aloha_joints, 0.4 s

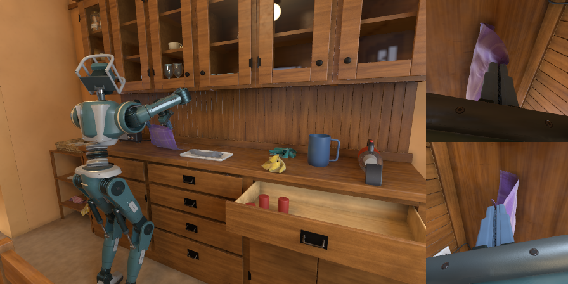R joints 117 39 -108 122 -105 77 164, 471 -133 375, 54 -4 -84, -83 -21 -52, 2. L joints 92 38 -81 116 65 -89 -18, 493 106 374, 53 -4 -84, 84 -7 54, 2. Torso joints 438. Base. Camera -851 -1266 599, 85 50 -20, 50 -87 -3
[1.609, 0.658, -1.407, 2.031, 1.138, -1.560, -0.307, 0.02, 2.045, 0.683, -1.879, 2.125, -1.840, 1.340, 2.854, 0.02, 0.438, 0.000, 0.000, 0.000]

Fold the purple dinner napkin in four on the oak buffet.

[1.582, 0.676, -1.396, 2.095, 1.246, -1.614, -0.267, 0.03, 2.042, 0.690, -1.882, 2.185, -1.725, 1.349, 2.879, 0.03, 0.437, 0.000, 0.000, 0.000]
